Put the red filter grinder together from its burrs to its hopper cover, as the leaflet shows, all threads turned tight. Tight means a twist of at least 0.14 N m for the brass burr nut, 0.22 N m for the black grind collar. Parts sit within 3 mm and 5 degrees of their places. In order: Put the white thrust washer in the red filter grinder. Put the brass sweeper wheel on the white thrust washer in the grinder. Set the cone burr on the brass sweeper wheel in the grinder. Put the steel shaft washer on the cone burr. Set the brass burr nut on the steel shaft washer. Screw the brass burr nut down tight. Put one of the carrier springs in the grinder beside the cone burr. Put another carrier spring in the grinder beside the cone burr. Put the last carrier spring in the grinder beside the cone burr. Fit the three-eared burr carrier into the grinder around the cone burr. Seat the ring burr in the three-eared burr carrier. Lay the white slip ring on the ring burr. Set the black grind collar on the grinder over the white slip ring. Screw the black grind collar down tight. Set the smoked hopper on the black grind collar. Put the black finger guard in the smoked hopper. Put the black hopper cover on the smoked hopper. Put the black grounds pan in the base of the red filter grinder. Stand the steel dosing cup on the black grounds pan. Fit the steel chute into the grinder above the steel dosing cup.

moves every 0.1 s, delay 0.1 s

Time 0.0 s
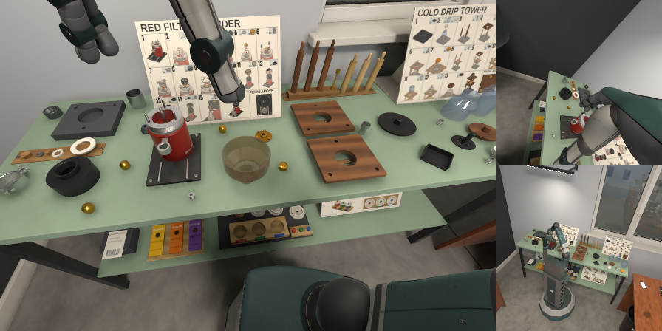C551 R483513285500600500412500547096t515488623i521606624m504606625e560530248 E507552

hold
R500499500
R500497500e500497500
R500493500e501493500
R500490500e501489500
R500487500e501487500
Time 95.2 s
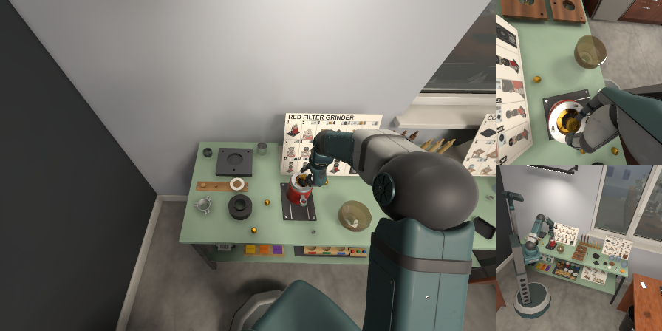C554 R555669361472580553538560429015t515526624i515568625m506544574e552555282 E549554

R499499502
hold
hold
R500497498i501492499
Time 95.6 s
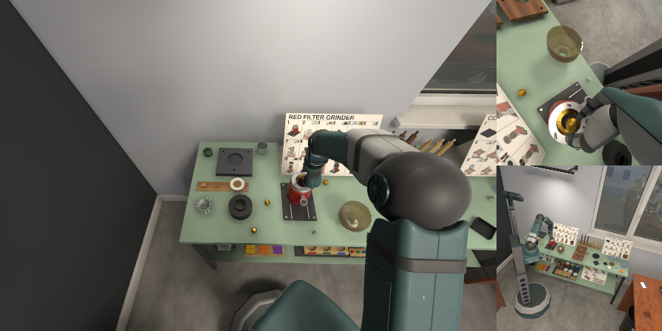C554 R555669361488580558515560421014t515526624i515567625m506544574e551555282 E549554

R502496496501497500500
R505496498501477500500
R507498502500456500500i501496499
R508500505500447500500i500501500
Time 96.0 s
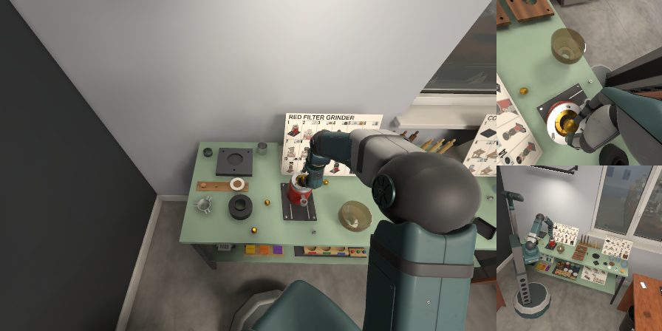C554 R555667360480580557527560425011t515526624i516561625m506544574e552554281 E549554

R507500507500445500500i500503500
R505500508500444500500i500503500
R503500508500444500500i500504500
R501501508501444500500i500504501
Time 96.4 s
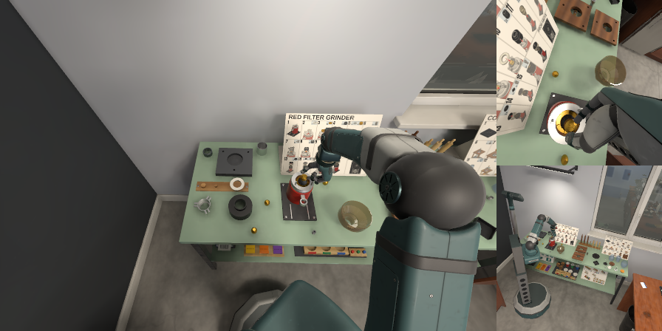C554 R557667361445580524573560468012t515526624i516563624m506544574e556556283 E549554

R499501509501444500500
R498500508500444500500i499502501
R496500508500444500500i499501500
R494500507501445500500
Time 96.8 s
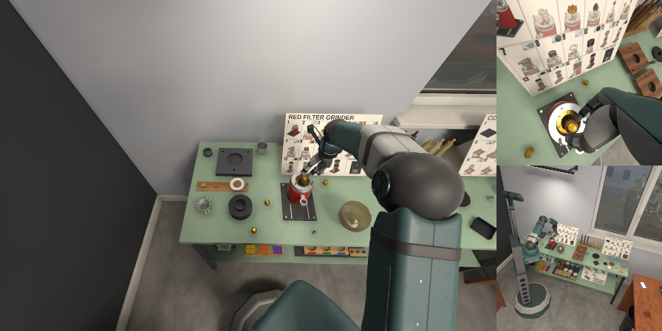C554 R557667363445580474572560533014t515527624i516567626m506544574e558562287 E549554

R493500505501445500500
R492500503500444500500
R492500502500444500500
R492500501500444500500
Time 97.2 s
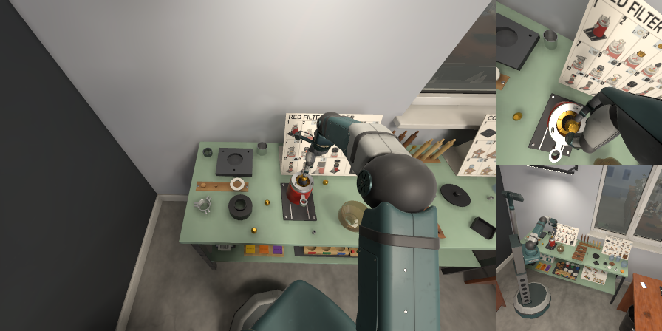C554 R555668364482580442523560576014t515526624i515567625m506544574e555568292 E549554

R492500498500445500500
R492500496500445500500
R493500495500444500500
R494500493500444500500
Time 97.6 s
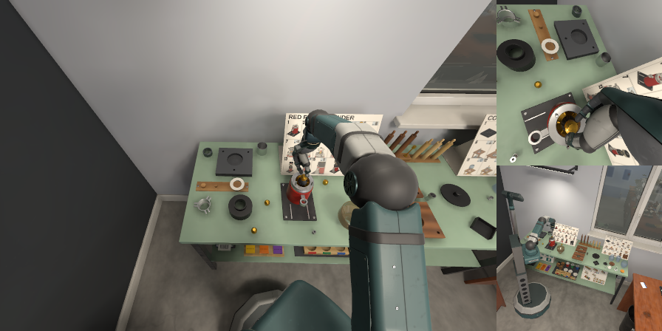C554 R554668364531580449459560569014t515526624i515567625m506544574e551570293 E549554

R495500492500445500500
R497499492500444500500
R499500491500444500500
R501500491499445500500
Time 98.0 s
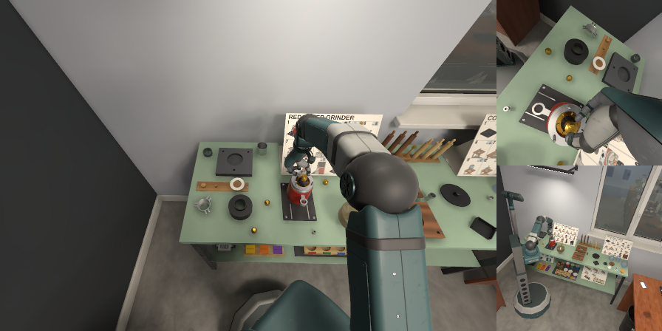C554 R552668362559580489421560515014t515526624i515567625m506544574e548565290 E549554

R502500492499444500500
R504500492500444500500
R506499493500445500500
R507499495500444500500
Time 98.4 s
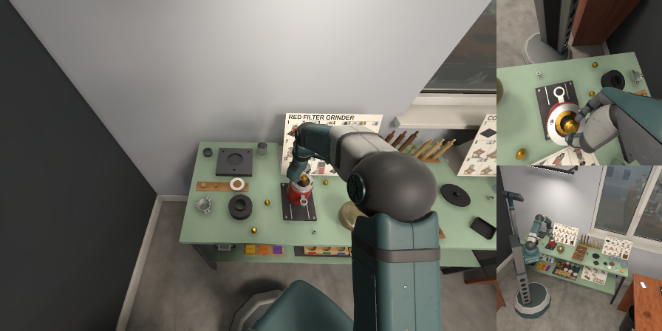C554 R553668360548580537437560451014t515526624i515567625m506544574e547558285 E549554

R507500497499448500500
R505502501499468500500
R502503505500492500500
R499502505500522500500
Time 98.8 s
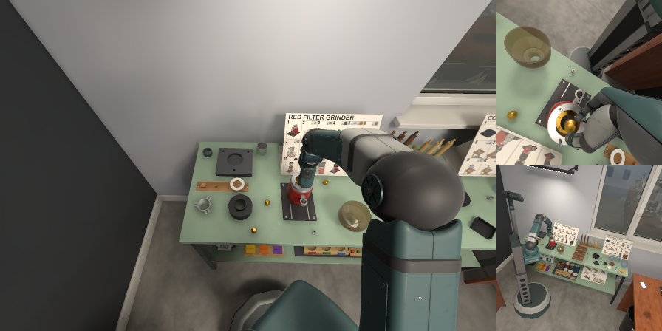C554 R554668360513580559483560422014t515526624i515567625m506544574e549555282 E549554

R496500504500545500500
R495500504500554500500
R496500505501556500500i501498500
R498501506501556500500i501497500
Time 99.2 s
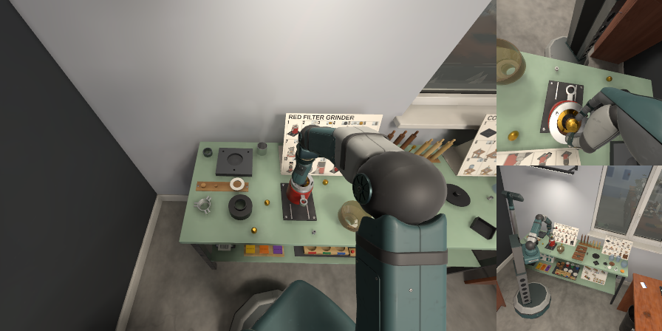C554 R554668361536580548452560436015t515526624i515569626m506544574e548559285 E549554

R499500506500556500500
R500500506500556500500i500497499
R502500506500556500500
R503500506501556500500i499496499
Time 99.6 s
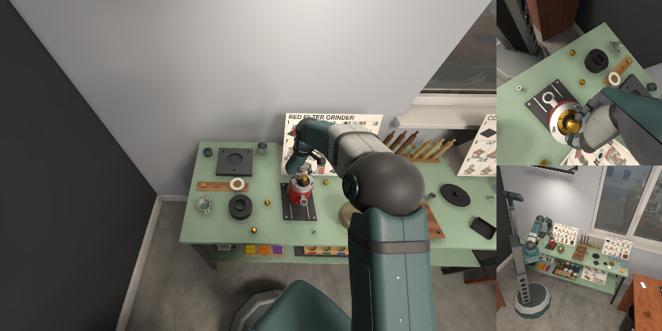C554 R554669362560580498420560502015t515526624i516569626m506544574e548564289 E549554

R504500505501556500500
R505500504500556500500
R506500503500556500500
R507500502501556500500
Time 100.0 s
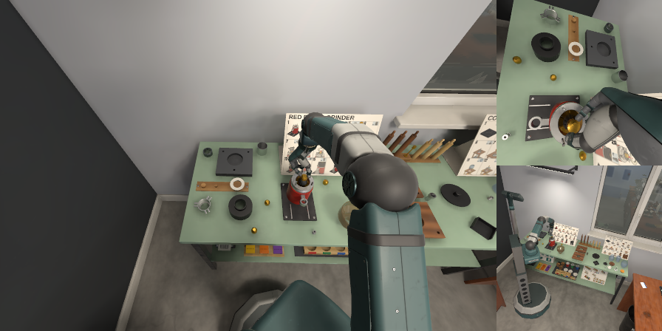C554 R554668362539580454448560561015t515526624i515568625m506544574e551569292 E549554

R508500500500556500500i500495499
R508500498500556500500
R507500497500556500500
R506500495500556500500
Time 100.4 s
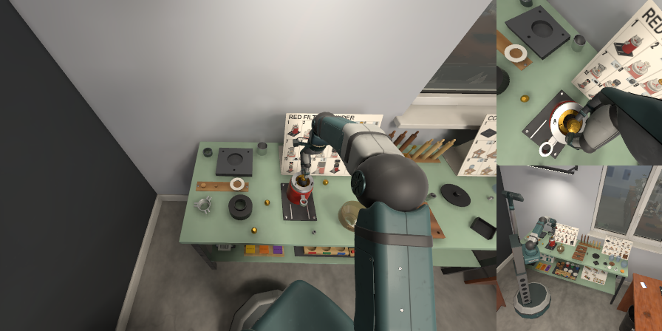C554 R555669362492580440511560579015t515526624i515569625m506544574e555568291 E549554

R505500494500556500500i501494499
R504500493500556500500
R503500492499556500500
R501500491499556500500i500493499
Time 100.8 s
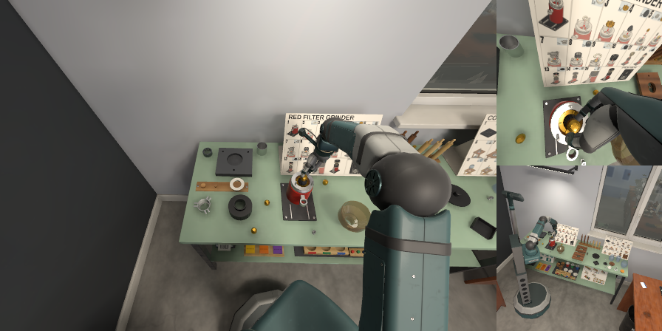C554 R555669362450580467566560545015t515526624i515569625m506544574e557563288 E549554

R498500491499556500500
R497500492499556500500
R495500493500556500500i500492499
R494500494500555500500
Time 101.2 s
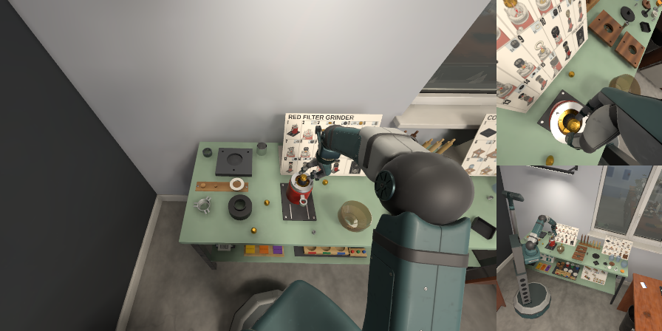C554 R555668362442580515577560480015t515526624i515569626m506544574e556558284 E549554

R493500495499555500500i501491498
R492500497499556500500
R493500499500552500500i501491498
R495499500500533500500
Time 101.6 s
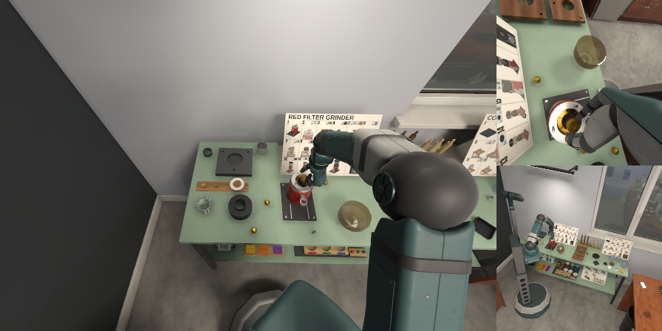C554 R555669361472580553537560429015t515526624i515568626m506544574e552555282 E549554

R498499501500512500500i501491498
hold
hold
R500497499
